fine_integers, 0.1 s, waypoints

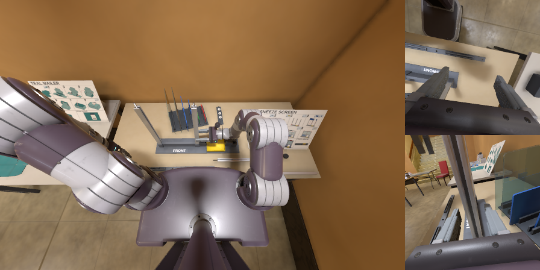R 403 29 898, 0 99 -16, 100 0 0, 50. L 205 394 1050, -4 -1 -100, -2 100 -1, 94. Base. Head 0 62. Camera 7 1 1655, 47 0 -88, 0 -100 0
40329,2909,89782,-13307,-13291,-11281,4970,20488,39386,104972,271,-30984,107,9400,0,0,0,-14,10805

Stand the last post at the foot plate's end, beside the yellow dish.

40258,2685,89903,-13234,-13382,-11274,4970,20428,39442,104969,272,-31020,98,9400,-71,57,2,9,10792
